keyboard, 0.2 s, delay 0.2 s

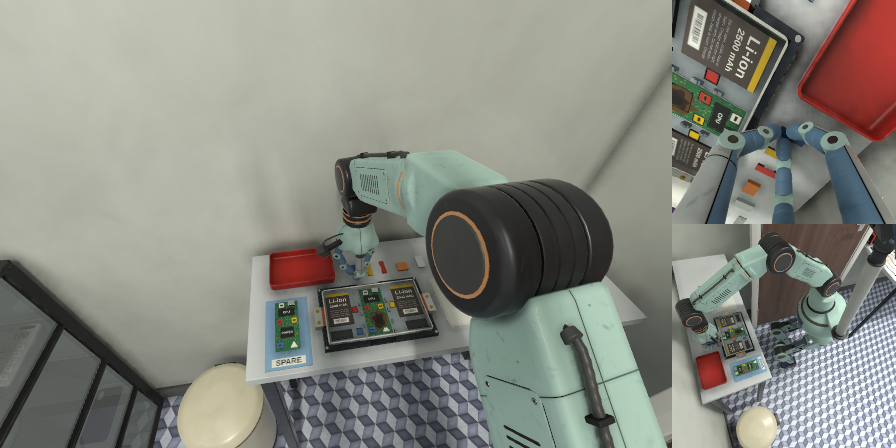R 46 573 453, 2 100 -9, -15 9 98, 8, tips 0 -13 147, 10 6 146, -10 6 147. Base. Camera 1390, 0 68 73, 100 0 0

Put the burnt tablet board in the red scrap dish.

> r4 q1 z5
